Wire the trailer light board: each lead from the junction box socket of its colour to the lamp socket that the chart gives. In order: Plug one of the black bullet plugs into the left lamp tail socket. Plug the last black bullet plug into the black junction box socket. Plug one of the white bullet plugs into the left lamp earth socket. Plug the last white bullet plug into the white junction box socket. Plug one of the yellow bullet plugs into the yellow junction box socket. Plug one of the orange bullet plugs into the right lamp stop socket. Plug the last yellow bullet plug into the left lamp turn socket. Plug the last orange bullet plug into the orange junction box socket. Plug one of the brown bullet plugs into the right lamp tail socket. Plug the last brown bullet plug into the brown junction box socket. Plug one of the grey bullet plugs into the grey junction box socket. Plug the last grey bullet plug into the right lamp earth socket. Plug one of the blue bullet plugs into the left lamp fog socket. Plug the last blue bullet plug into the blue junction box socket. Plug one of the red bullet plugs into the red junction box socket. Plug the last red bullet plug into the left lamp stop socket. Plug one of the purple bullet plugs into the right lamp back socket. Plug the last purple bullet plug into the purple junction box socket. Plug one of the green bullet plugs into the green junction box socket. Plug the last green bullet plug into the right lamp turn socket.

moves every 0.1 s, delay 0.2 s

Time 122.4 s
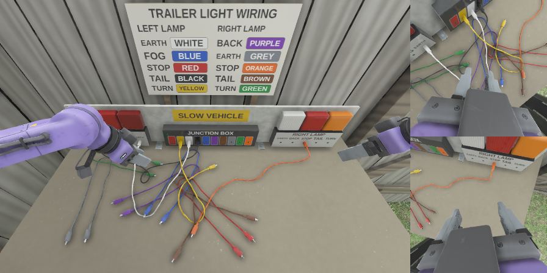C546 R602592327483591539592500540081e634582235 L456612337533590529565500424032e375552266 E500546

R499481479497493499500 L569538525502510497500e552503558
R499490489 L569538525502510497500e554510554
L569537524502510496497e556517549
L566535524502509497500e555522543
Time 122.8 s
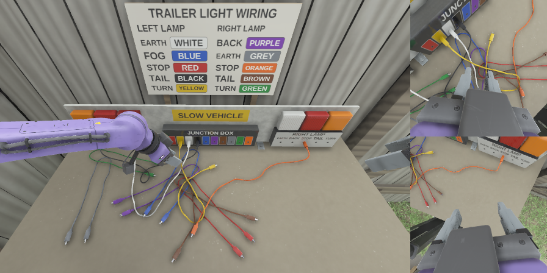C546 R602581314480592533585499552081e634583234 L477624345538589526556500417032e390548286 E500546

L558530521502508497500e548524534
L544523516502506498500
L528514510
L515507505
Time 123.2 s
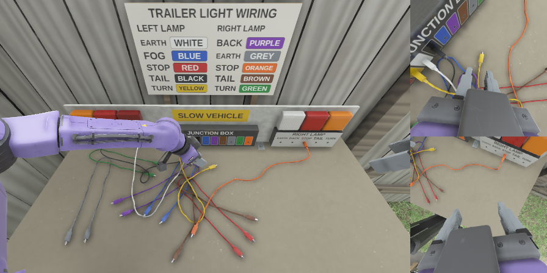C546 R601580313480593532584500554081e634582234 L499636352543587523547500412029e408554301 E500546

hold
L502501500500500499500
hold
hold
